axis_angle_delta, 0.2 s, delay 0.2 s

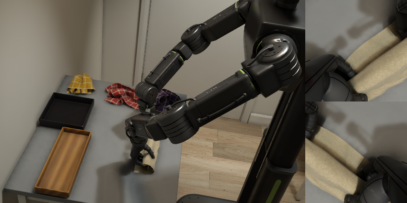R 379 -30 23, -71 12 -69, 70 1 -71, 13, tips 13 24 104, 18 49 105, 3 50 105, -11 49 103, -23 47 92. L 380 96 24, -71 -12 -70, -70 -1 71, 13, tips 13 -24 104, 17 -50 105, 3 -50 105, -11 -50 103, -23 -46 92. Base. Camera 336 1093 1111, 5 -78 -63, -98 -15 11

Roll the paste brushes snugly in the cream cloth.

right position: 0.3 0.1 -0.1; rotation: -0.01 1.00 -0.01 12.1; gripper: 0.0; thumb: 0.0 1.3 -0.3; index: 0.0 -0.6 -0.2; middle: 0.0 -0.2 -0.1; ring: 0.0 -0.3 -0.1; little: 0.0 0.0 0.0
left position: 0.1 -0.1 0.0; rotation: -0.03 1.00 0.00 12.4; gripper: 0.0; thumb: 0.1 -1.3 -0.4; index: 0.0 0.7 -0.2; middle: 0.0 0.2 -0.1; ring: 0.1 0.2 -0.1; little: 0.0 0.0 0.0
